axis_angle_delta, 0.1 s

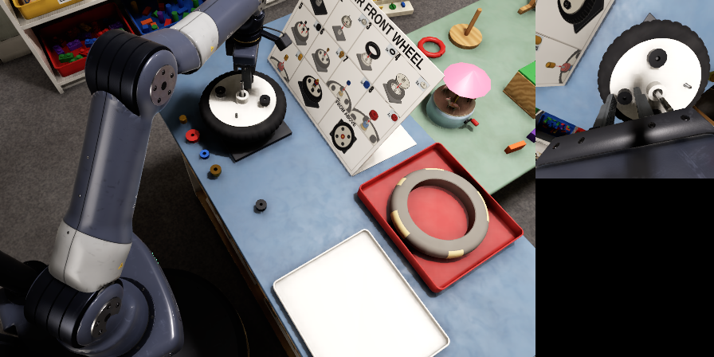R 554 335 103, -2 0 -100, -59 -81 1, 34. Base. Camera 249 -266 843, 24 41 -88, 86 -51 0

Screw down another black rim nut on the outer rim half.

position: 0.0 -0.1 0.0; rotation: 0.02 -0.01 1.00 28.0; gripper: 0.0
base: 0.0 0.0 0.0
